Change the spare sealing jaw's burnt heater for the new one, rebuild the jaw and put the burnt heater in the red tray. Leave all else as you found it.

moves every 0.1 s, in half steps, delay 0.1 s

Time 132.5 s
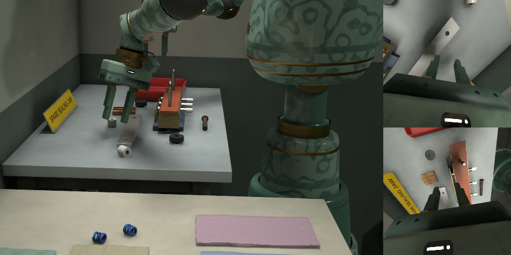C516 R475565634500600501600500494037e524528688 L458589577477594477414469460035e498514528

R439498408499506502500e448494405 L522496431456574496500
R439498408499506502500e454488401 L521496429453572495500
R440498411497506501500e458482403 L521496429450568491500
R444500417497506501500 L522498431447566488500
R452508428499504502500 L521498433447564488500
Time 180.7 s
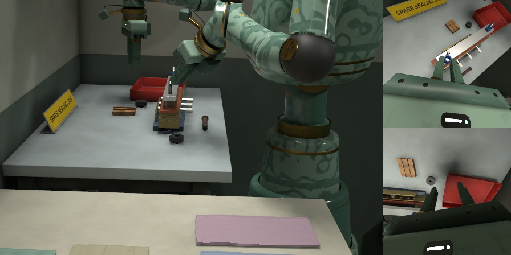C516 R460573671500600500468500595048e527524698 L492568595451571551572501569015e551537502

L489490513
L488496515
L488500515
L493502508
L497502501
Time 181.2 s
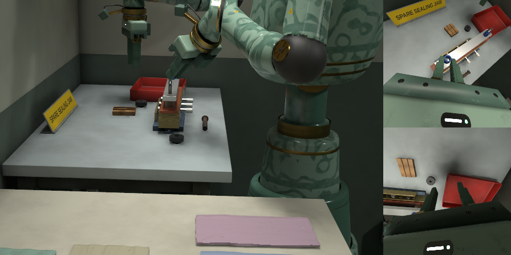C516 R460573671500600500468500595048e527524698 L490566598451571551572501569015e548538506

L500504500
L500508500
L502508501
L502508501
L501510498
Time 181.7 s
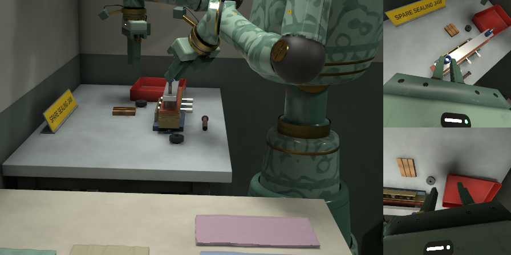C516 R460573671500600500468500595048e527524698 L489568598451571551572501569015e548538506

L501512498
L500512500
L500512500e507504503
L500510500
L500508500
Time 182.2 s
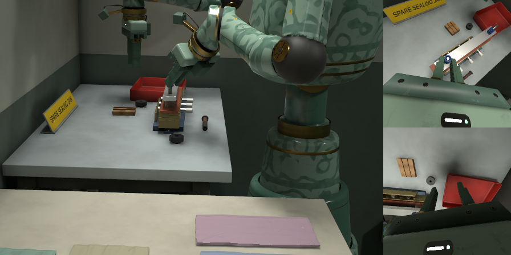C516 R460573671500600500468500595048e527524698 L489571598451571550572501569015e549539506

hold
hold
hold
L502506501
L500512500
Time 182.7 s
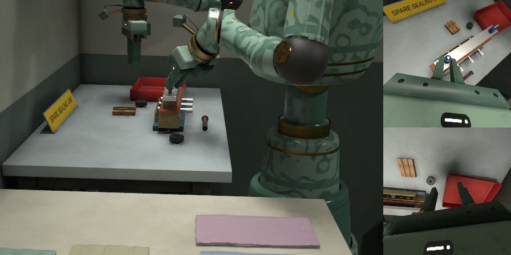C516 R460573671500600500468500595048e527524698 L489572598451571551572501569015e549539506

L500512500
L501508498500500500515
L503506499
hold
hold
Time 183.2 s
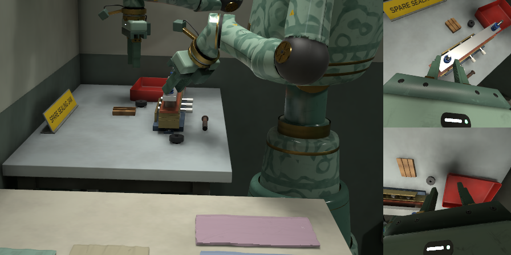C516 R460573671500600500468500595048e527524698 L489575598451571550572501569030e550539506

R501500498 L501496498
R505500491 L508486490
R510498480 L518476481501498498500
R514498469 L523470474505486487500
R515500461 L520472471510472474517
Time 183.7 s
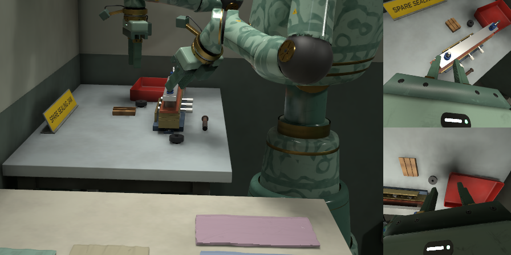C516 R461573668500600500468500595048e527524698 L492572595451571550571499571030e551538504

R515500461 L513482466513456460500
R515500465 L505492464515442450500e535516537
R514502469 L498500461514434446500e534520551
R511502476 L496506460514432447500e527522558
R507506481 L495514462510428450500e523522564
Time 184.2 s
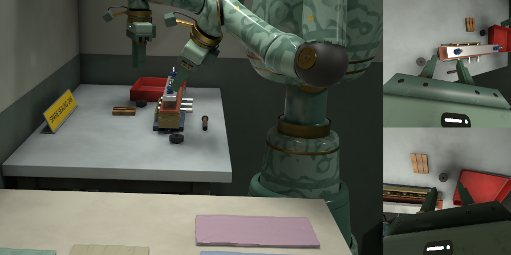C516 R465574659500600500468500595048e527526695 L494569586462584539524468592047e559541509

R506510485 L495522464508426452500e522520572
R504514489 L495526468505424455500e521516581
R505516491 L500532472501422458500e518512588
R502518494 L500536477498420461500e516508594
R501522498 L502538479496420464500e510502596
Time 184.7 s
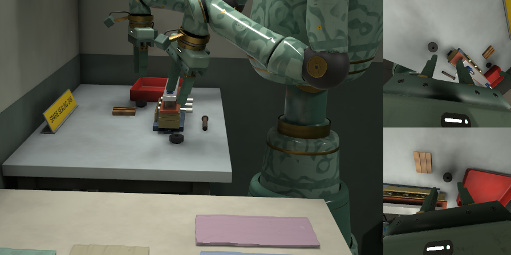C516 R466577655500600500468500595048e528528693 L493575577478595523448469579047e564545528

R500530500 L501536481493420467500e496500571
R500538500 L504538484491418469500e479500537
R501540498 L503538486487416473500e469500514
R501538498 L502538490487422478500e468500505
R500530500 L500538494490446486500e475500499
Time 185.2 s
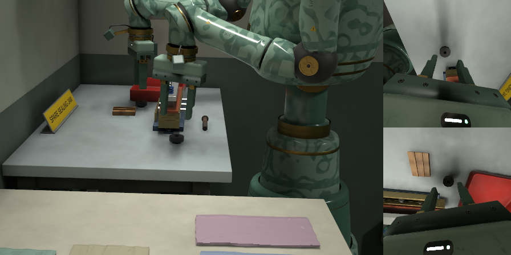C516 R466586655500600500468500595048e529530690 L493585573495600504402494521047e562545543

R500522500 L501536496495470492500e487500495
R500512500 L501522498497488497500
R502504501 L502508501
hold
hold
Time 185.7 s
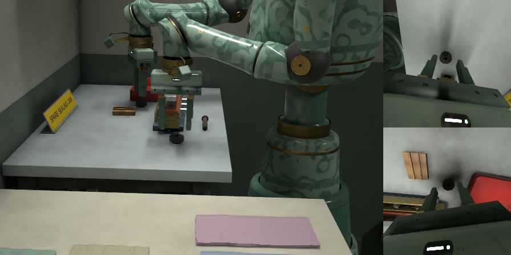C516 R466590655500600500468500595048e530531689 L493592572500600500400500501047e559545542

L501500498
R500500500
Re505492493 L500502500e499488491
R500500500e504482489 Le497476486
Re505472487 Le495468481
Re502468488 Le495464481
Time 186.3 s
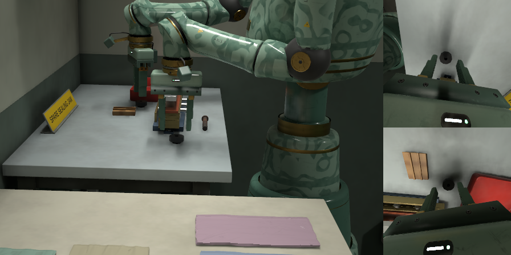C516 R466590655500600500468500595048e530529688 L493592572500600500400500501047e558543541

Re502466488 Le494462483
Re502466488 Le495462485
Re502470490 L502498501e496466488
R500498500e501474492 Le497470492
R500496500e500480494 L500498500e498478495
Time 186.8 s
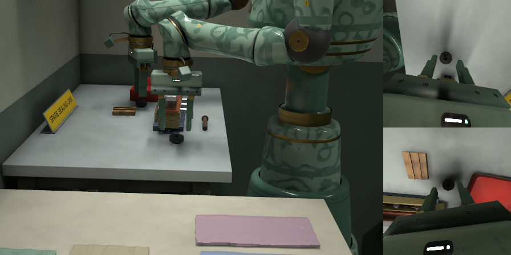C516 R466591655500600500468500595048e531521685 L494592572500600500400500501047e557533537

Re501488496 Le497486497
hold
hold
hold
R503508503500508500500 L503506503500488500500
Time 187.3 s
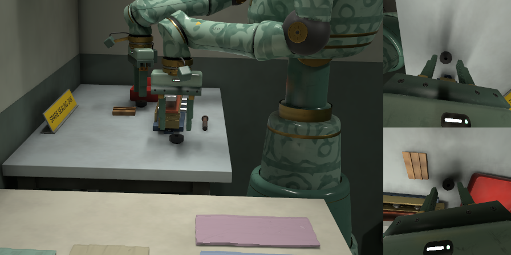C516 R466590655500600500468500595048e531518683 L493592572500600500400500501047e556530536

R504520506500516500500 L504516506502476501500
R504530506500514500500 L505524504502482501500
R501534503 L504528501
R500530500499500502500 L500526500
R498522499 L500518500
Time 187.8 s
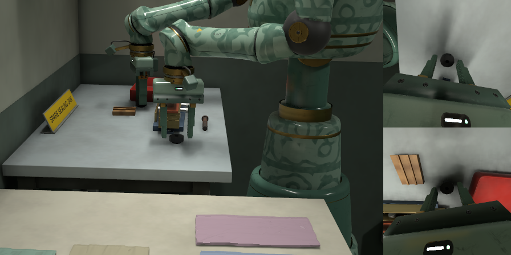C516 R467597656500600500476500597048e531519682 L494597573500600500400500490047e556530537

L500508500
R500502500 L500502500
hold
R502500501500500500460 L501500498500498500460
R502498501500500500460 L500500500500498500460
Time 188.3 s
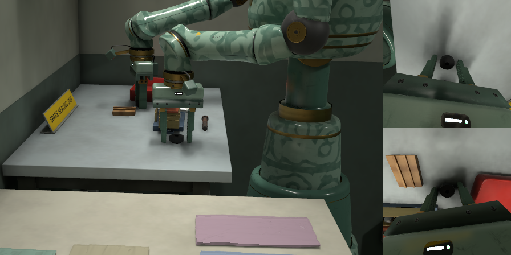C516 R467600656499600500476500597043e530519681 L494599573500600500400500490047e556530537

R500498500500500500469 L502498501500500500460
L502498501500500500490
L500500500500500500490
L500500500500500500490
hold
hold
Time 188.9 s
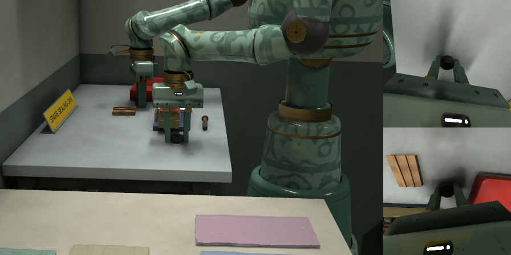C516 R467599656500600500476500597030e530519681 L494599573500600500401500489030e556530537

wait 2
Le490500486
Le474496462
L500498500e461492446
L500500500e453488444
Le448484446
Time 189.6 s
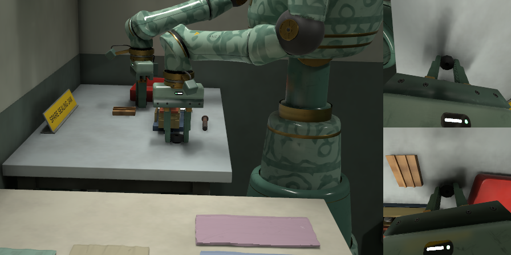C516 R467599656499600500476500597030e530519681 L494599573499600500401499489030e551529530

Le446480450
L502500501e444476455
Le442472461
L502500501501502498500e442470467
R500492500 L503492499501500498500e452474473
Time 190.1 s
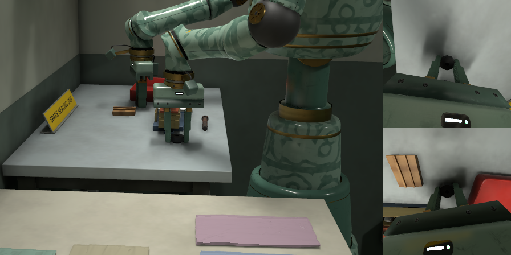C516 R467599656500600500476500597030e530519681 L494599573499600500401499489030e537524518

R500478500 L501474498500496500500e474482477
R502458501500492500500 L500454500500474500500
R503436499501474498500 L502436501501436498500
R503418499501458498500 L503426499501406498500
R503408499501450498500 L500422500500394500500
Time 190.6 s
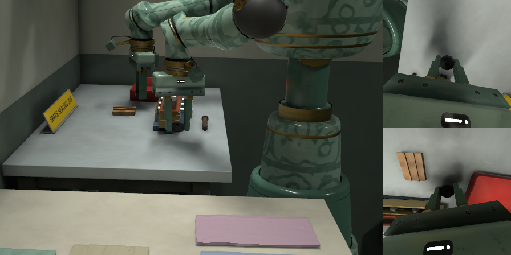C516 R467591656499600500468500595030e531518685 L494590573500600500405500468030e532520512

R503410499501452498500 L498422499498392499500
R502422501499456497500 L498424499499394497500
R506438500499464497500e495486519 L499434504501402498500e501504513
R517454496501470498500 L495448513500418500500e493504519
R533472491500472500500 L487464527500426500500
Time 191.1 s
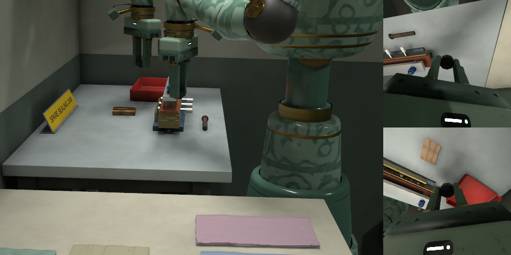C516 R467570656500600500433500574030e530513693 L494571573500600501471500404030e536522514

R551488490500470500500 L483482545501420498500
R566496489501464498500 L478492558498410499500
R580500486501456498500 L474496567500400500500
R579500483499456497500 L472498567500400500500e510510598
R565500486499466497500 L478498558500412500500
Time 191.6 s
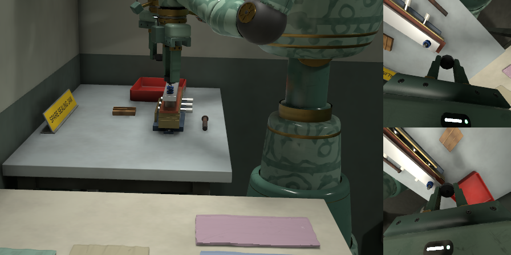C516 R482566653499600500413499549030e537512700 L489566585500600500548500412030e534525530

R542500490498478499500 L484498541499436502500
R519500495500490500500 L493500519501468503500
R505500498 L499500504
hold
hold
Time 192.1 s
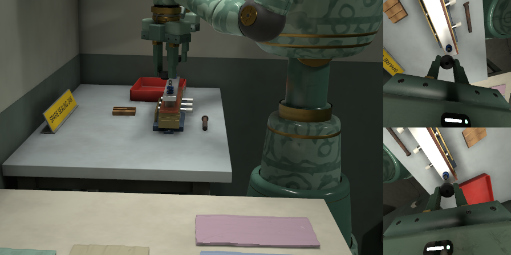C516 R491566651500600500406500533030e542512703 L486566595500600500583500444030e536526543

R497502490 L505500510
R493504480e493514478 L512500520
R490504477 L514500520
R493504480 L513502516
R495504490 L509504510
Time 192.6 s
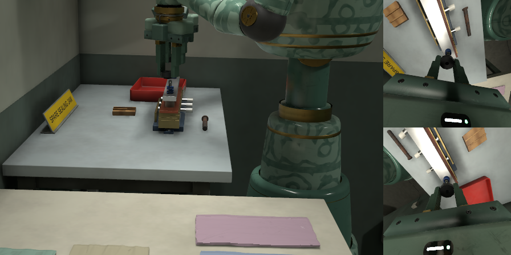C516 R490567648500600500406500533030e541514700 L488566598500600500583500444030e536526545

R499506497 L505506504
R500506500 L500506500
R501508498 L500506500
R501508498 L500508500
R500508500 L500508500
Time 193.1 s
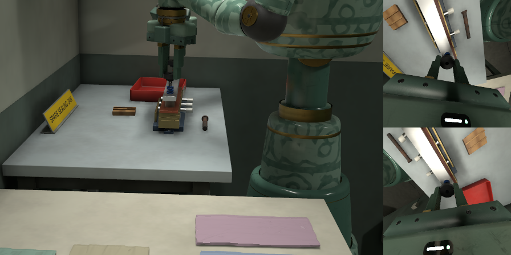C516 R489568646500600500406500533030e540515698 L489568599500600500583500444030e537526546

R500508500 L500508500
R502508501 L501508498
R502508501 L501508498
R500508500 L501508498
hold
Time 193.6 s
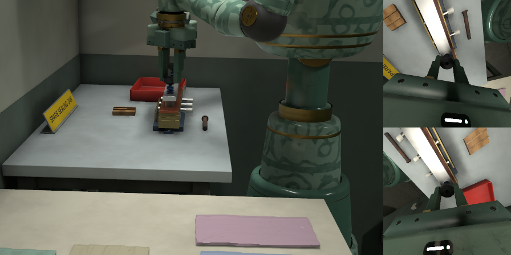C516 R489571646500600500406500533031e541515698 L489570599500600501583500444030e536526545

hold
R500504500500548500500 L500504500499550502500
R500504500500598500500e518518481 L500504500499600502500
R498504499500620500500 L500504500499620502500
R498504499499624502500e523522474 L500504500499622502500
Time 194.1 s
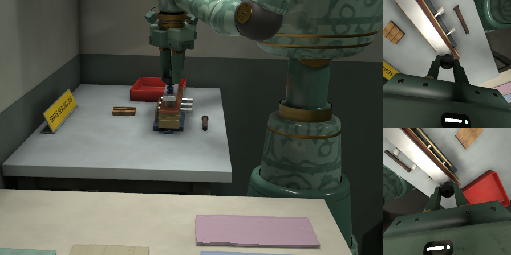C516 R489571646500600500422500562030e542516696 L489570599500600500558500419030e533525542

R498504499499624502500 L500504500499624502500
R498504499499622502500e525522469 L500504500501624503500
R499504497499624502500 L500504500501624503500
R499504497499624502500e528524461 L499504502501622503500
R499502497499624504500 L499504502501622503500
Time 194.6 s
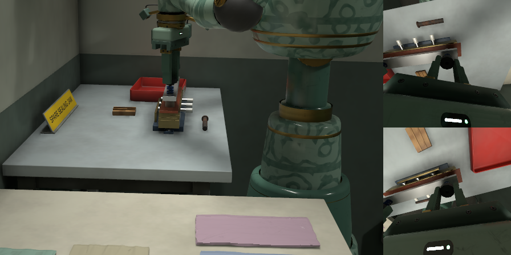C516 R489571647501600500522500597030e548522689 L489570599500600500452500412030e522519535

R497502497499624504500e529524451 L501504503501624503500
R497502497499622504500 L501504503501624503500
R497502497499622504500e531522437 L501504503501624503500
R497502497499624504500 L501504503501624503500
R495500496499624504500 L503504503502622501500
